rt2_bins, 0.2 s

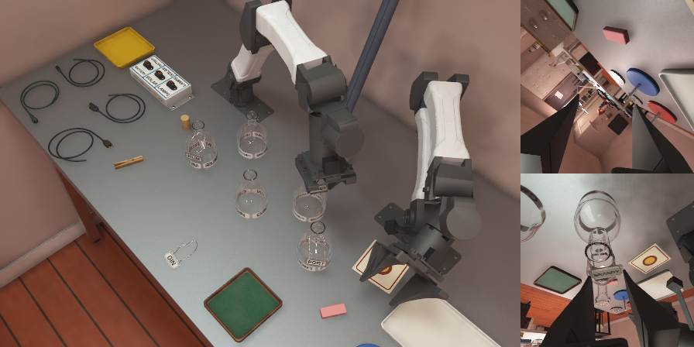R 205 118 942, 18 30 -94, -87 50 -1, 44. L 272 346 906, 89 4 -44, -31 78 -54, 75. Camera 729 522 1819, -41 -46 -79, -74 67 0

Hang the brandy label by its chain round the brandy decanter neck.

0 132 136 116 132 127 128 116 128 128 128 128 128 128 0
